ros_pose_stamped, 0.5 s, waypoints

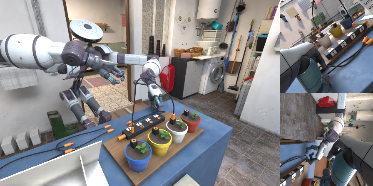R 717 -240 235, 79 21 -57, -25 97 0, 17, tips 24 32 133, 26 84 135, 9 55 92. L 838 -70 22, 26 -17 -95, -79 53 -31, 9, tips 24 -37 133, 26 -79 135, 9 -54 93. Base. Camera 1166 -744 455, -51 76 -39, 83 56 0
right_pose: {position: {x: 0.7172, y: -0.2401, z: 0.2346}, orientation: {x: -0.114, y: 0.879, z: 0.058, w: 0.460}}
right_gripper: {position: 0.0170}
right_thumb: {thumb_x: 0.0238, thumb_y: 0.0319, thumb_z: 0.1329}
right_index: {index_x: 0.0257, index_y: 0.0840, index_z: 0.1353}
right_middle: {middle_x: 0.0088, middle_y: 0.0547, middle_z: 0.0923}
left_pose: {position: {x: 0.8376, y: -0.0696, z: 0.0225}, orientation: {x: -0.467, y: 0.870, z: -0.139, w: 0.074}}
left_gripper: {position: 0.0094}
left_thumb: {thumb_x: 0.0238, thumb_y: -0.0369, thumb_z: 0.1332}
left_index: {index_x: 0.0260, index_y: -0.0793, index_z: 0.1353}
left_middle: {middle_x: 0.0085, middle_y: -0.0541, middle_z: 0.0929}
base: {forward: 0.0000, left: 0.0000, turn_left: 0.000}

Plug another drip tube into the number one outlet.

right_pose: {position: {x: 0.7173, y: -0.2401, z: 0.2345}, orientation: {x: -0.114, y: 0.879, z: 0.058, w: 0.460}}
right_gripper: {position: 0.0171}
right_thumb: {thumb_x: 0.0238, thumb_y: 0.0317, thumb_z: 0.1329}
right_index: {index_x: 0.0254, index_y: 0.0838, index_z: 0.1354}
right_middle: {middle_x: 0.0088, middle_y: 0.0548, middle_z: 0.0918}
left_pose: {position: {x: 0.8372, y: -0.0685, z: 0.0024}, orientation: {x: -0.467, y: 0.870, z: -0.139, w: 0.074}}
left_gripper: {position: 0.0096}
left_thumb: {thumb_x: 0.0241, thumb_y: -0.0364, thumb_z: 0.1332}
left_index: {index_x: 0.0256, index_y: -0.0798, index_z: 0.1352}
left_middle: {middle_x: 0.0085, middle_y: -0.0542, middle_z: 0.0931}
base: {forward: 0.0001, left: -0.0002, turn_left: 0.000}
